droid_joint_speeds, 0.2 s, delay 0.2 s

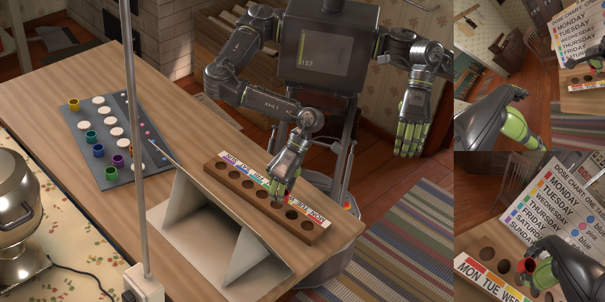R joints 85 12 -89 87 49 -96 97, 545 -24 94, 0 -1 -100, 91 -42 0, 28, tips 15 25 124, 24 68 125, 6 69 125, -11 43 56, -22 42 51. L joints 91 60 -57 120 76 -99 53, 437 246 285, 0 0 -100, -100 0 0, 96, tips 15 12 123, 21 -106 124, 4 -106 125, -13 -107 122, -28 -104 102. Torso joints 339. Base. Camera 1689 77 1262, -72 -17 -67, -26 96 4

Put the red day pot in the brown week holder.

[-0.05, -0.47, 0.01, -0.69, -0.05, 0.18, -0.20, 0.86, -0.005, -0.009, 0.000, 0.000, 0.000, 0.000, 0.000, 0.000, 0.000, 0.000, 0.000, 0.000, 0.000, 0.000, 0.000, 0.02, 0.00, -0.02, -0.01, 0.00, 0.00, 0.00, 0.00, 0.000, 0.000, 0.000, 0.000, 0.000, 0.000, 0.000, 0.000, 0.000, 0.000, 0.000, 0.000, 0.000, 0.000, 0.000, -0.001, 0.000, 0.000, 0.00]
